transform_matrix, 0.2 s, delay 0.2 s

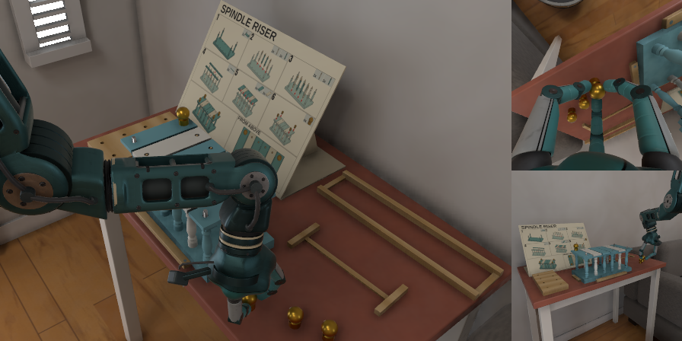R 284 -276 67, 29 3 -96, 95 12 29, 23, tips 0 -19 152, 18 10 152, -17 10 152. Base. Camera -227 -509 763, 72 32 -62, 41 -91 1
matrix: -0.119 0.949 0.291 0.284 0.993 0.115 0.029 -0.276 -0.006 0.292 -0.956 0.067; gripper: 0.023; thumb: 0.000 -0.019 0.152; index: 0.018 0.010 0.152; middle: -0.017 0.010 0.152
base: 0.000 0.000 0.000

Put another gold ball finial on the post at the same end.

matrix: -0.286 0.916 0.280 0.284 0.958 0.275 0.079 -0.244 -0.004 0.291 -0.957 0.131; gripper: 0.008; thumb: 0.000 -0.010 0.149; index: 0.007 0.003 0.147; middle: -0.006 0.004 0.147
